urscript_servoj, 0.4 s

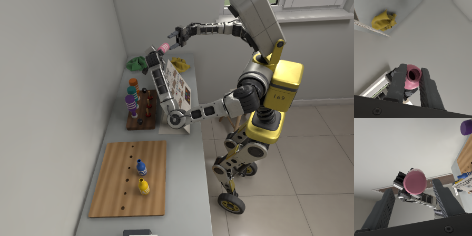R joints 86 45 -87 74 -2 50 0, 580 -99 412, 21 98 1, 0 1 -100, 60. L joints 62 26 -33 90 -100 65 106, 582 45 410, 45 -81 -38, 65 1 76, 21. Torso joints 423. Base. Camera -33 899 1003, 36 -59 -73, -88 -47 -5
servoj([1.5051, 0.7916, -1.5124, 1.2837, -0.0392, 0.8687, -0.0076]) # right
rq_move(117) # right
servoj([1.0877, 0.4556, -0.5692, 1.5704, -1.7535, 1.1347, 1.8502]) # left
rq_move(207) # left
set_torso([0.423])
set_base([0.000, 0.000, 0.0000])

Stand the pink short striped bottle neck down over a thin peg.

servoj([1.5056, 0.7731, -1.5125, 1.2832, -0.0433, 0.8500, -0.0056]) # right
servoj([1.0840, 0.4564, -0.5667, 1.5710, -1.7510, 1.1310, 1.8463]) # left
rq_move(254) # left
